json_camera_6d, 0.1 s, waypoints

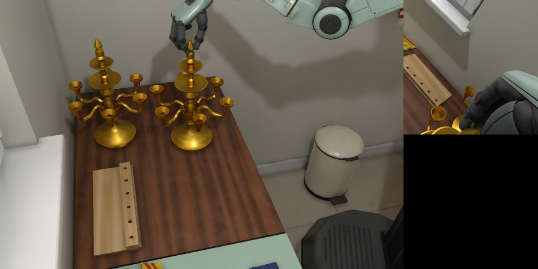R -35 -275 1215, 0 73 68, -89 30 -33, 16, tips 19 38 149, 31 73 150, 8 74 150, -13 50 69. Base. Camera 1009, 0 -74 -68
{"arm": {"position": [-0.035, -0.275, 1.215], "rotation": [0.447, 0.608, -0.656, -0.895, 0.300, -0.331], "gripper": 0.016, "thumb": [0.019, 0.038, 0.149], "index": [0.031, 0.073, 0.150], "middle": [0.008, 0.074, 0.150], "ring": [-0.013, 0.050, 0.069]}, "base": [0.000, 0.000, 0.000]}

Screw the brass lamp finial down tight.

{"arm": {"position": [-0.035, -0.276, 1.214], "rotation": [0.141, 0.672, -0.727, -0.990, 0.092, -0.108], "gripper": 0.002, "thumb": [0.021, 0.050, 0.145], "index": [0.029, 0.066, 0.148], "middle": [0.007, 0.070, 0.148], "ring": [-0.013, 0.051, 0.068]}, "base": [0.001, 0.000, -0.001]}
